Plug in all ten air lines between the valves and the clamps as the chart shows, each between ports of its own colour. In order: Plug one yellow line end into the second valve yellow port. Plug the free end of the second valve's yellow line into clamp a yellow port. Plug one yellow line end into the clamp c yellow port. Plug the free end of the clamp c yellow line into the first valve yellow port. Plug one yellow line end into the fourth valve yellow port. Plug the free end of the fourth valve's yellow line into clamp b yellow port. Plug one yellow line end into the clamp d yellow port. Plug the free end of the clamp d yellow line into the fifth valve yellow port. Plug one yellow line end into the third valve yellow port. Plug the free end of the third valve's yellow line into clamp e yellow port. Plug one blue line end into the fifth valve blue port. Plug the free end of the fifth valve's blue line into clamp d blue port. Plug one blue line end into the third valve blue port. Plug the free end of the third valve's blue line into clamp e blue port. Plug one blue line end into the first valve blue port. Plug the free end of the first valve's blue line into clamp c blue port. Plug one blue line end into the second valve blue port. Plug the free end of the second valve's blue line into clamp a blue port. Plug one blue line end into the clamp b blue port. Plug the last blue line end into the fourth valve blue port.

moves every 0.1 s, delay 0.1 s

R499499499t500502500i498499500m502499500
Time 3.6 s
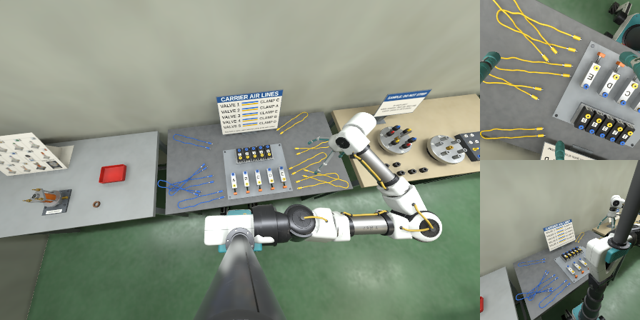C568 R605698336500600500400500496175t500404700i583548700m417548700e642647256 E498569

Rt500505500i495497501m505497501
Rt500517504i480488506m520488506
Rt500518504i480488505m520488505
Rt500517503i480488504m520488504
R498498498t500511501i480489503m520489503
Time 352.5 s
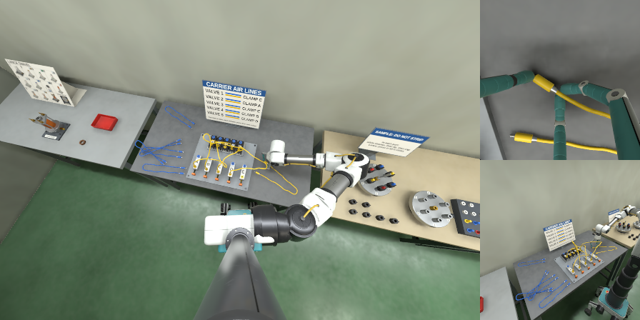C568 R550781355499600501567501425028t500453698i506504699m494503700e622672311 E498569

Rt500503502e503527484
Rt500502502e502527484
Rt500501501e501527484
Rt500501499e500527484
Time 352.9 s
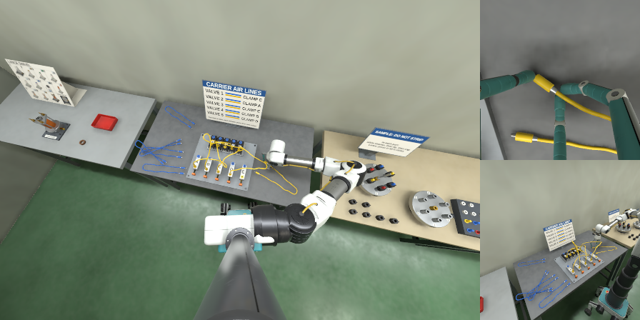C568 R550781355499600501567501425028t500454701i506504699m494503700e623681306 E498569

Rt500499498e499527484
Rt500497498e497527484
R499500499t500498498e496527484
Re496525485
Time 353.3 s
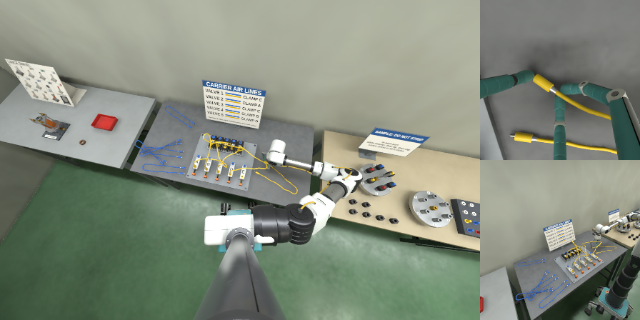C568 R550781355499600501567501425029t500451699i506504699m494503700e622690300 E498569

R499499499502500501500t500501500
R499498498504500503500t500503501
R500497498507500506500t500503503
R501497497509500508500t500503502
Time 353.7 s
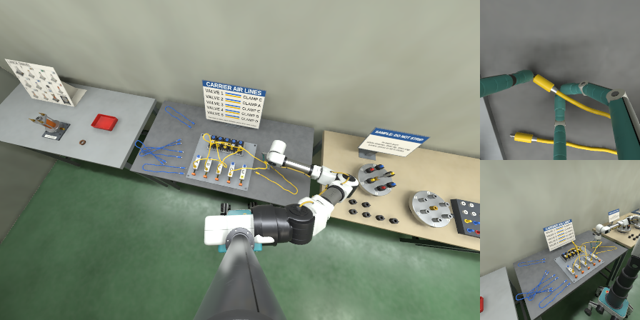C568 R550781355497600503567505425028t500453699i506504699m494503700e623693295 E498569

R502498497512500510500t500500501
R502498496514500512500t500499499
R502499496516500514500t500498498
R502499496517500515500t500499499
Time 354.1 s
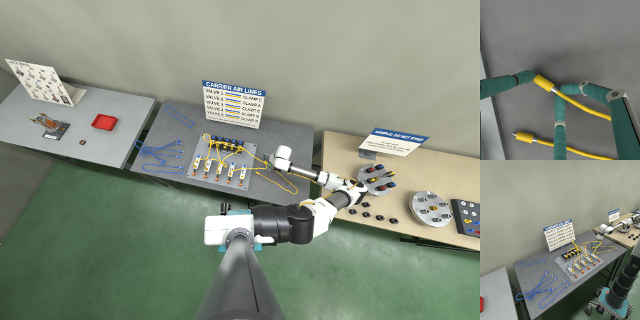C568 R550781355487598515565520427028t500454700i506504699m494503700e629690288 E498569

R502499496517500515500
R502500495516500514500
R502500495516500514500t500501500
R502501495516500515500
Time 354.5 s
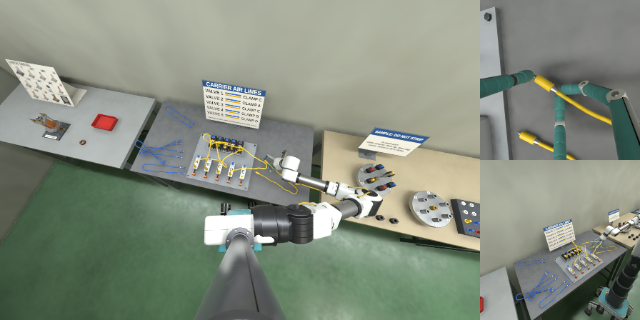C568 R550780356469588535559547434028t500452699i506504699m494503700e636682273 E498569

R502501496517500515500
R501501495516500515500
R500501494514499513500
R500502493512499511500
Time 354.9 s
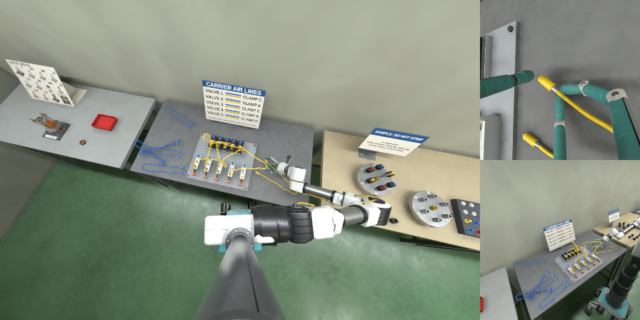C568 R550780356457575550550566443028t500453699i506504699m494503700e638680266 E498569

R500502495509499508500
R501502497507500506500
hold
R500500500
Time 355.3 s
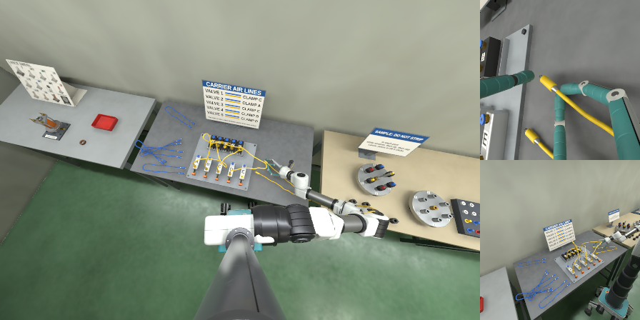C568 R550780355448563558542577453028t500453699i506504699m494503700e635688253 E498569

hold
hold
hold
hold
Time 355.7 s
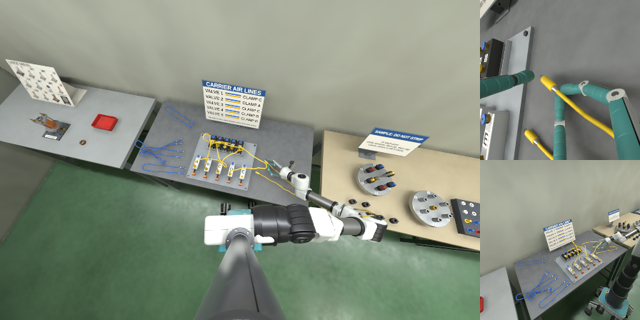C568 R550780355448562558541578453028t500453699i506504699m494503700e635689252 E498569

hold
R498499500
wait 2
R498499500t500502500
Rt500508501
Rt500506502
Rt500506502
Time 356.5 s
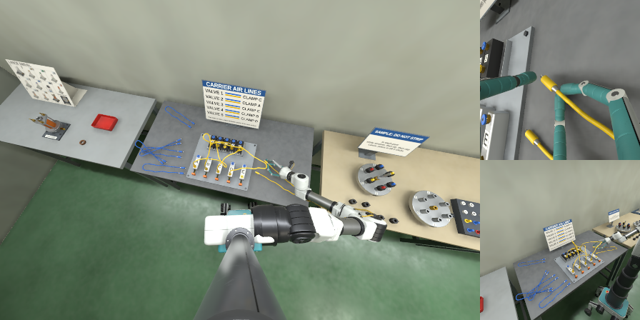C568 R550780355448562558541578453024t500460700i506504699m494503700e635689252 E498569

Rt500507501
Rt500509500
Rt500509500
Rt500509500
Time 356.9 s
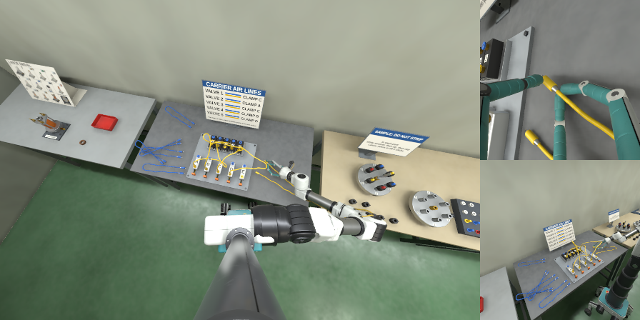C568 R550780355448562558541578453017t500469701i506504699m494503700e635689252 E498569

Rt500509500
Rt500509499
Rt500509499
Rt500509499
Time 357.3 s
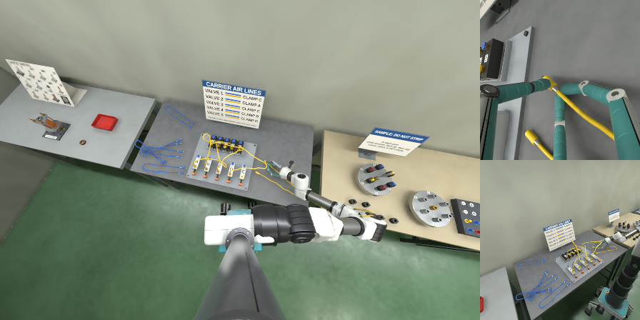C568 R550780355448562558541578453010t500479701i506504699m494504700e635689252 E498569

Rt500509498m501499499
Rt500510498i499499500m502498499
Rt500510498i499498500m502497499
Rt500501500i499499500m501498500
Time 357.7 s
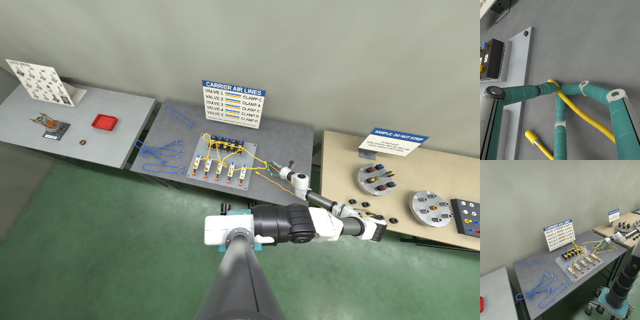C568 R550780355448562558541578453005t500489700i506504700m494505700e635689252 E498569

Rt500507497i490493496m510492496
R499494500t500514494i481488491m519487491
R499486499t500519492i476486488m524485488
R499478499
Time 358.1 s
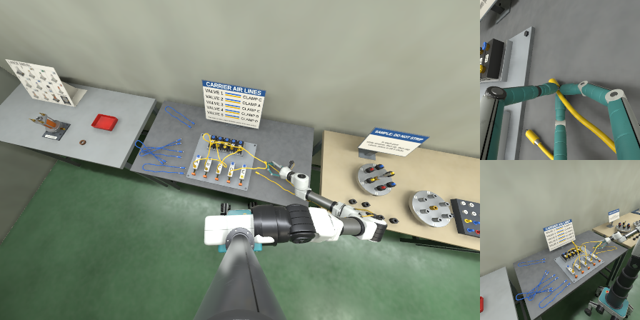C568 R550778355448562559541578453002t500490699i505503699m495504700e636687252 E498569

R499475499
R498478500
R498486500t500515495i481488491m517487491
Rt500513496i484490493m514488493
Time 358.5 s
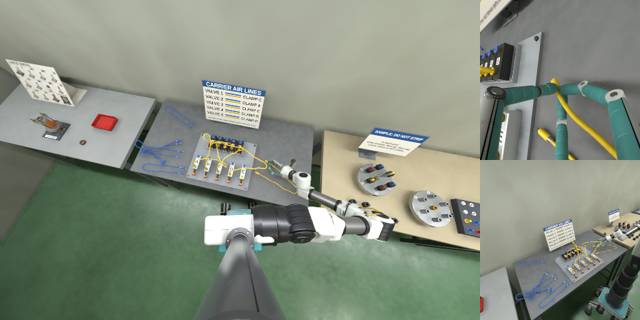C568 R550771355448562558541578453002t500490699i505503699m498505699e638681254 E498569

hold
hold
Rm514488492
Re500499501
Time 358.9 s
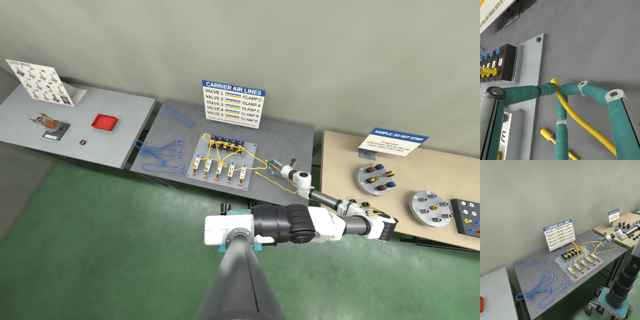C568 R550771355448562558541578453002t500489699i505503699m498505700e638681254 E498569

R499499500e502495503
Re502494506
hold
Re501496505
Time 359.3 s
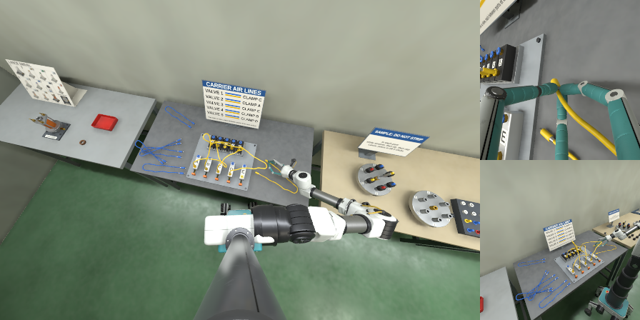C568 R550771355448562559541578453002t500489699i505503699m498505700e639679256 E498569

hold
Re501497504
R497499500500499500500
Re499501502
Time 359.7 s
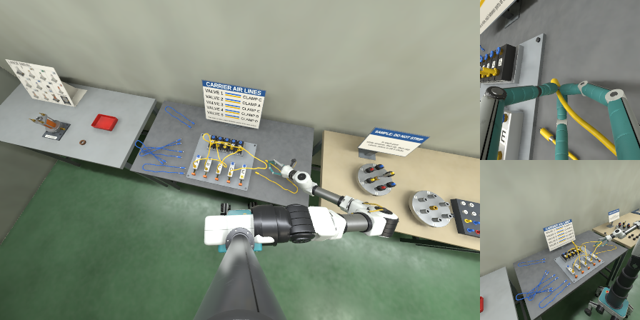C568 R550771355448562559541578453002t500489699i505503699m498505700e639677258 E498569

hold
hold
R495492503498498499500e501496504
R493481507497496498500e503486512
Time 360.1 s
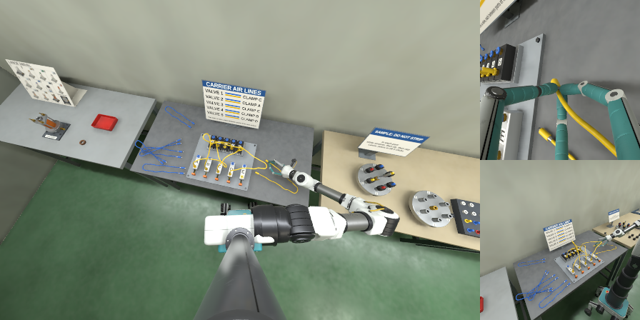C568 R550771355447562558541578454002t500489699i505503699m498505700e639676259 E498569

R493466515495492495500t500514495i483490492m515488492e504478518
R491454520493489493500t500513495m514488492
R489442523493487492500t500514495m515488492
R488437524492485491500t500513495m514488492
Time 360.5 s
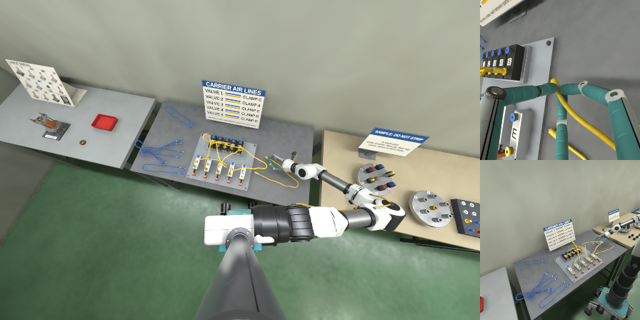C568 R549758360446569548552572454002t500489699i505503699m498505700e640670265 E498569

R487434525492484490500i484490492
R487434526492483489500
R484440525493483488500t500514495i483490492m515488492
R479447524493482487500t500513495m514488492
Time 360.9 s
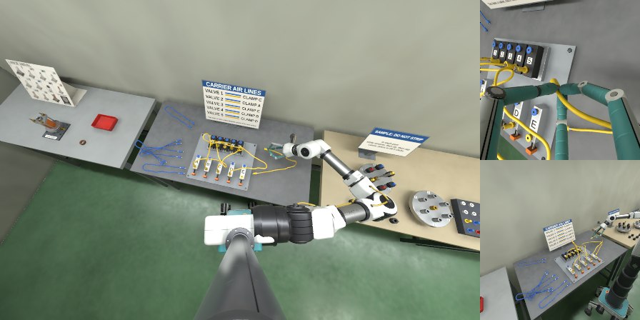C568 R544736369447579532568561460002t500489699i505503699m498505699e636678275 E498569

R472458522494482486500t500513496i484491493
R466466520494481485500t500515495i481489491m516487491
R461476518495481485500t500514495i482490492m515488492
R458483516496481484500t500515495m516487491
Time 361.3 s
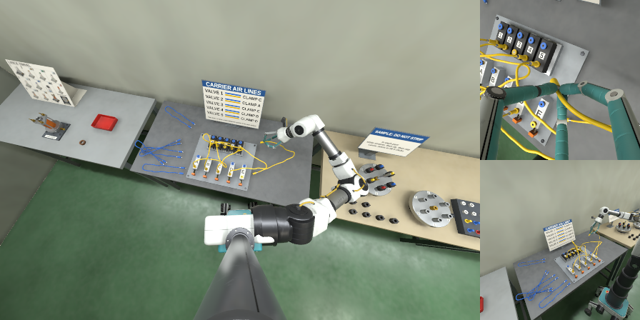C568 R535725375456588515584547474002t500489699i505503699m498505699e622688301 E498569

R455489515498482484500t500514495m515488492
R452492514499482484500
R451495513499482485500t500513496i484491493m514488493
R450497512500482485500t500514495i482490492m515488492e447484550
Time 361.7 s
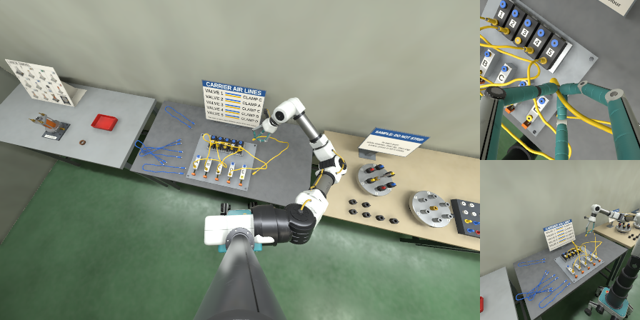C568 R522723379469595505594532490002t500489699i505503699m498505699e609687318 E498569

R450498511501482485500t500513496i484491493m514488493e450472546
R451498511502481485500t500514495i482490492m515488492e452464542
R451497511503481485500t500513495i483491492m514488492e451463537
R452498511503482486500t500515495i481490491m516487491e448462533
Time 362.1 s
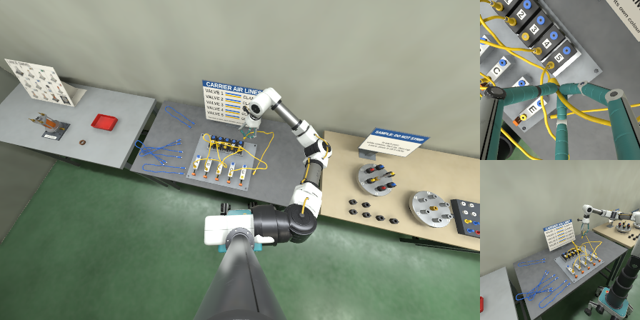C568 R507723383486599500598514512002t500489699i505503699m498505699e591679335 E498569

R451498511504482486500t500517494i479488490m518486490e445466528
R451499511505482486500t500515495i481489491m516487491
R451500510506481486500t500517494i479488490m518486490e443472518
R452502509507482487500t500518493i477487488m520485488e443473514
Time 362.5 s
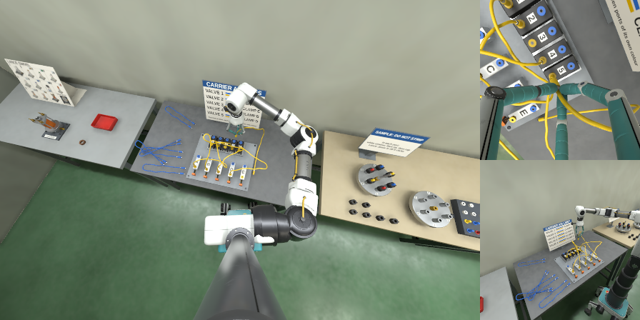C568 R492723387502600503594497534002t500489699i505503699m498505699e571667346 E498569

R457510509507483489500t500517494i479488490m518486490e449481509
R463521507506486491500t500516494i480489490m517486490
R475532504505490494500t500513496i484491493m514489493
R486537502
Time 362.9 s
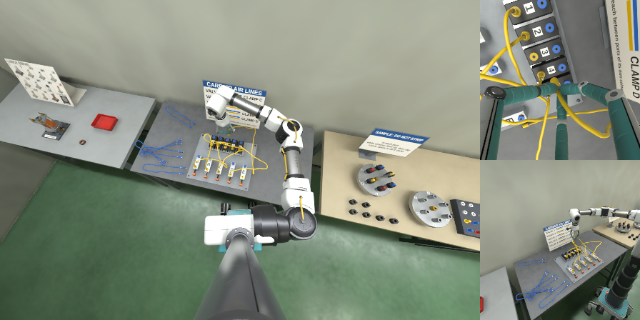C568 R479728391514598512584482550002t500489699i505503699m498505699e553661350 E498569

R495538499502498499500
R499537497
R498531491
R496524485
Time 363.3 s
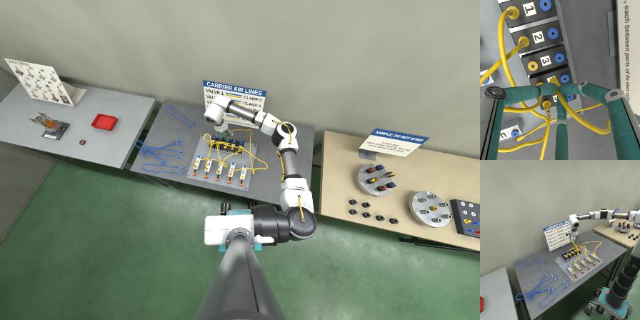C568 R477742391516598514583479552002t500489699i505503699m498505699e549667349 E498569

R494516481
R495512480
R496507485
R498503491
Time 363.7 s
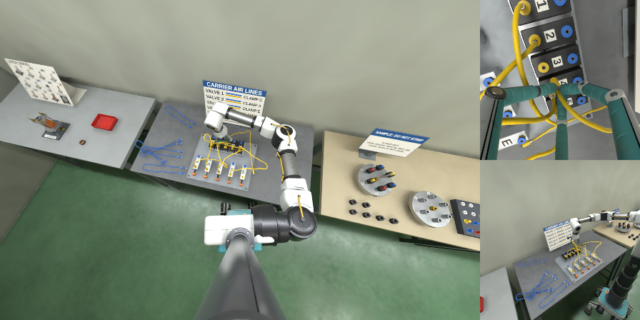C568 R476747385516598514583479552002t500489699i505503699m498505699e549671348 E498569

hold
R499499498
hold
hold
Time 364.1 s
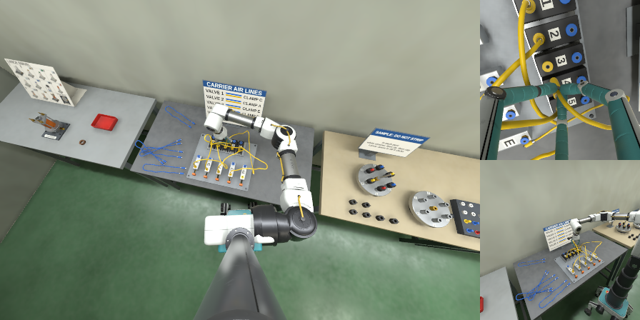C568 R476748384516598514583479552002t500489699i505503699m498505699e549671348 E498569

hold
hold
R499499498
hold
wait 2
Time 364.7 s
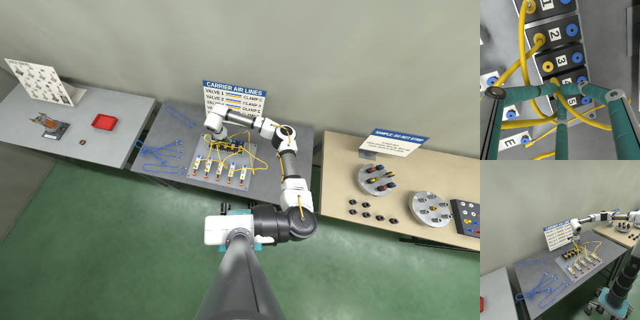C568 R475748384516598514583479552002t500489699i505503699m498505699e549671348 E498569

hold
R496504499500500498500
R492510499501500496500
R489515499501500495500
R488516500501501495500
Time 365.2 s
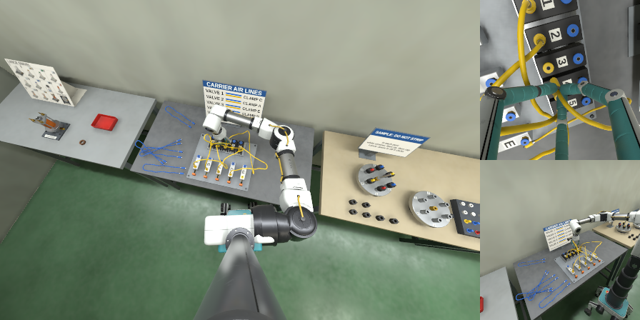C568 R474750384518597514582477552002t500489699i505503699m498505699e547671348 E498569

R492515500
R495512500
R498510499
R499509499t500514495i482490492m515488492
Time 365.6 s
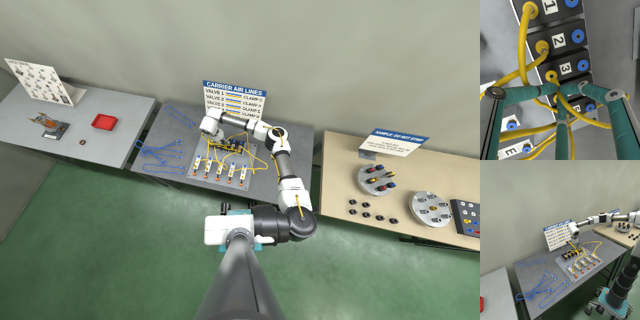C568 R472755385522597514582474551002t500489699i505503699m498505699e541673348 E498569

R499508499t500513495i484491492m514488492
R499507499
Rt500515495i481489491m516487491
R500505499t500516494i479488490m518485490
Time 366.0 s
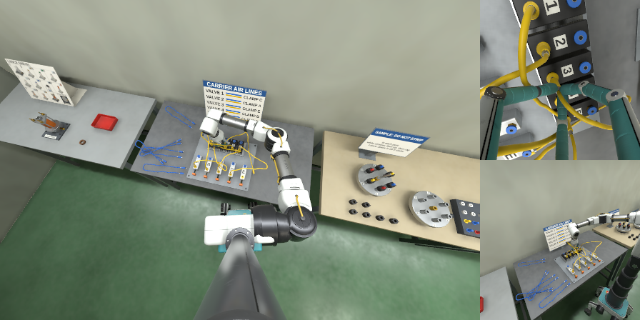C568 R472757385521597515582474551002t500490699i505503699m498506699e541674348 E498569

R500504499500500499500t500518494i477486489m520484489
hold
hold
hold
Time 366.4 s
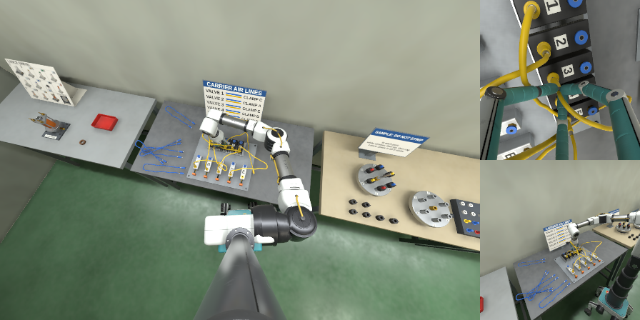C568 R472757385522597514582474552002t500490699i505503699m498506699e541674348 E498569

hold
hold
R500505500
R500506500
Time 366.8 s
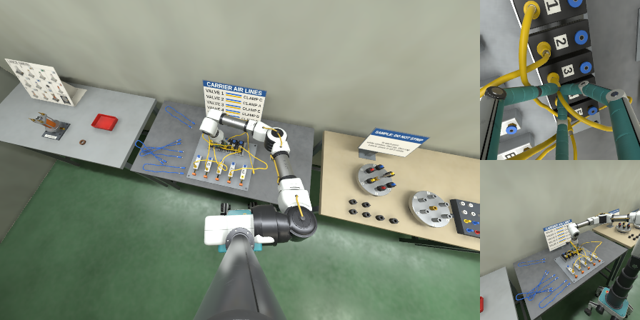C568 R472757385522597514582474552002t500490699i505503699m498506699e540674348 E498569

R500507500
R500508500
hold
Ri477486489
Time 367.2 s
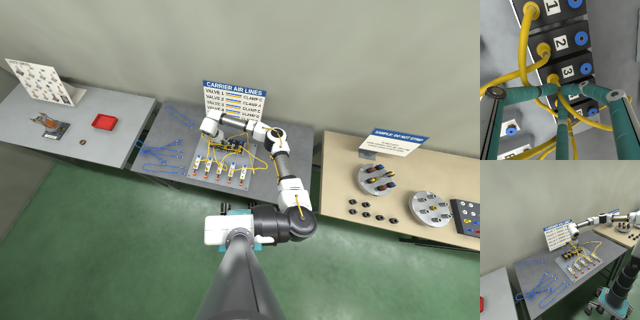C568 R472757385521597514582474552002t500490699i505504699m498506699e540675348 E498569

hold
hold
R501503499
R501500499
R501497499
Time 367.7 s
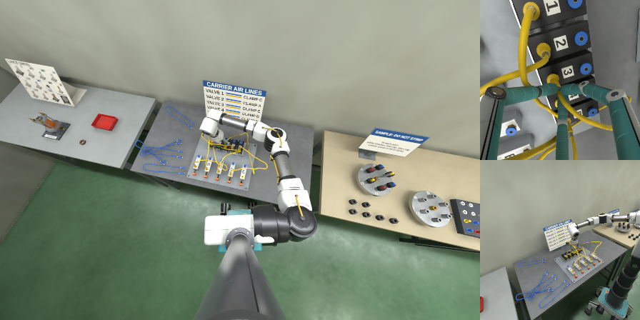C568 R472757385522597514582474552002t500490699i505504699m498506699e540675348 E498569

R500495498
R500495498t500518493
Rt500515495i480488491m517486491
Rt500514495i482490492m514487492
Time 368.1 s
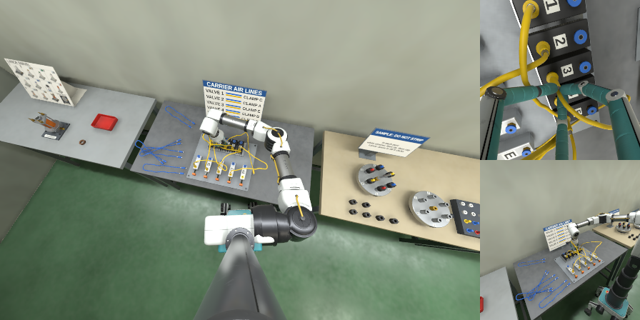C568 R472757384522597514582474552002t500489699i505503699m498505699e541674347 E498569

Rt500515495i480489491m517486491
Rt500517493i478487489m519485489
Rt500495499i505503499m494499499
Rt500494500
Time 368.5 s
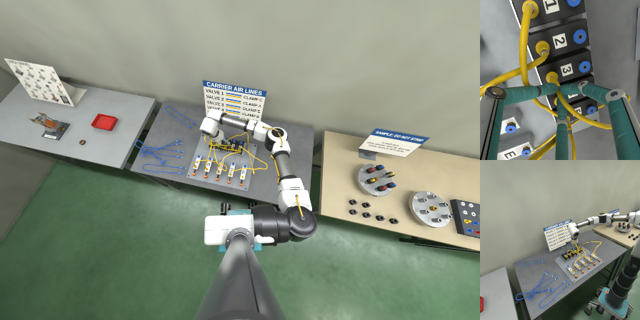C568 R472756384522597514582474552003t500488698i505503699m498505699e541674347 E498569

Rt500494500
Rt500492501i508505501m493502500
Rt500491501i508505501m493503500
Rt500490501m492503501
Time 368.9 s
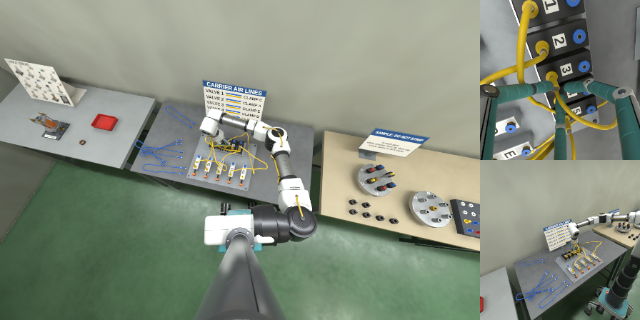C568 R472756384522597514582474552021t500479699i515509699m489507698e541674348 E498569

Rt500490501m493503501
Rt500490501
Rt500491501
Rt500491500
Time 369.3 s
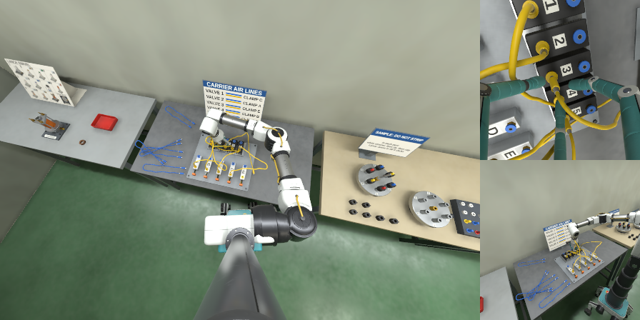C568 R472756384522597514582474552035t500467700i518510699m484510699e541674347 E498569

Rt500492500
Rt500492499
Rt500492499
Rt500493499
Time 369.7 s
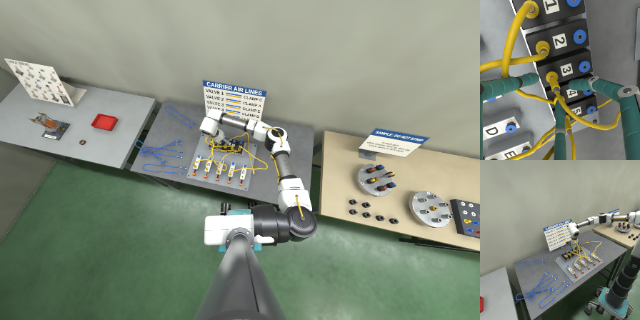C568 R472756384522597514582474552041t500458699i518510699m484510699e541674347 E498569

Rt500495500
hold
R499499499500500500500
R499499499499500501500
R500499499498500504500
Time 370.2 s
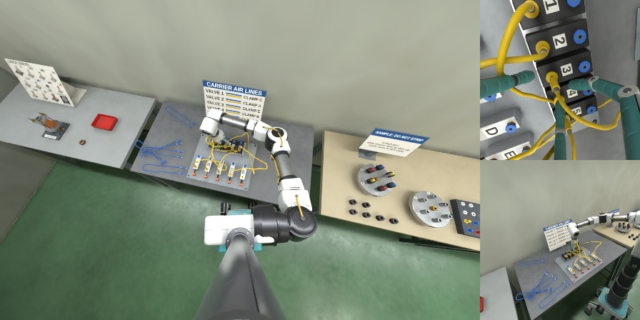C568 R472756384521597514582474552044t500454699i518510699m484510699e541674348 E498569

R502499499496500506500
R503499498495500508500
R504499498494500508500
R503499499495501508500
